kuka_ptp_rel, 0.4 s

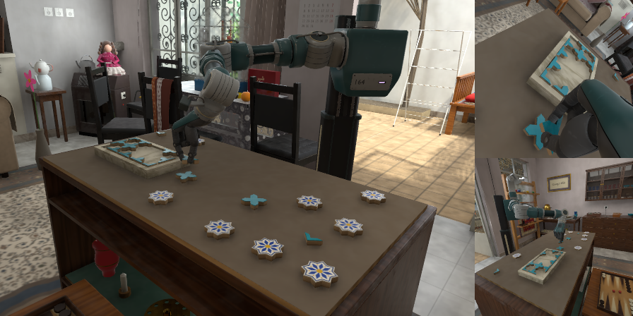R joints 59 81 -67 88 -121 109 -47, 389 -580 902, 0 0 -100, -64 -77 0, 5, tips 15 32 124, 16 60 125, 7 44 63, -10 41 57, -22 41 52. Torso joints 667. Base. Camera 1311 -494 1229, -94 5 -33, 5 100 3

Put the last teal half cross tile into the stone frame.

PTP_REL {A1 -5.91, A2 15.29, A3 -3.18, A4 4.48, A5 5.82, A6 -11.21, A7 -1.43}
GRIP(0.0)
SET_ring({ring_x -0.5, ring_y 2.6, ring_z -1.7})
SET_little({little_x -0.3, little_y 0.9, little_z -0.7})
